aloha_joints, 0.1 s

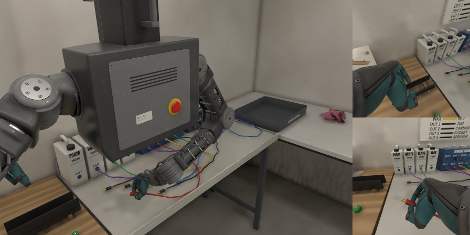R joints 3 44 -99 123 -54 -76 141, 148 -37 100, 21 53 -82, 93 -36 1, 1, tips 18 35 105, 18 58 107, 7 44 64, -10 41 56. L joints -50 51 24 141 60 -57 29, 300 274 249, -20 -41 -89, -98 8 18, 11, tips 17 -29 106, 17 -66 108, 7 -43 74, -10 -40 66. Torso joints 546. Base. Camera -591 389 789, 68 -62 -39, -68 -73 -3
[-0.867, 0.892, 0.423, 2.460, 1.052, -0.992, 0.511, 0.11, 0.017, -0.029, 0.106, 0.017, -0.066, 0.108, 0.007, -0.043, 0.074, -0.010, -0.040, 0.066, 0.058, 0.768, -1.733, 2.155, -0.935, -1.335, 2.464, 0.01, 0.018, 0.035, 0.105, 0.018, 0.058, 0.107, 0.007, 0.044, 0.064, -0.010, 0.041, 0.056, 0.546, 0.000, 0.000, 0.000]

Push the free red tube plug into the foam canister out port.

[-0.866, 0.893, 0.420, 2.457, 1.050, -0.990, 0.511, 0.11, 0.016, -0.029, 0.106, 0.017, -0.065, 0.108, 0.007, -0.044, 0.073, -0.010, -0.040, 0.065, 0.027, 0.749, -1.724, 2.226, -1.034, -1.409, 2.544, 0.00, 0.020, 0.050, 0.096, 0.021, 0.044, 0.098, 0.007, 0.045, 0.062, -0.010, 0.043, 0.055, 0.547, 0.000, 0.000, 0.000]
